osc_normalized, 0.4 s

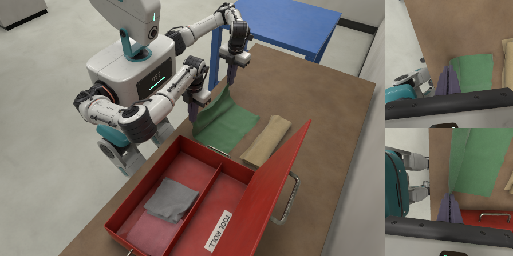R 306 19 114, -2 0 -100, 100 -8 -2, 2. L 325 297 125, -1 0 -100, 100 -7 -1, 2. Base. Camera 711 -583 904, -36 54 -76, 82 57 1

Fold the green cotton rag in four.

[-0.067, 0.010, -0.160, 0.007, 0.050, -0.003, 1.00, -0.070, 0.008, -0.173, 0.011, 0.050, -0.003, 1.00, 0.000, 0.000, 0.000]
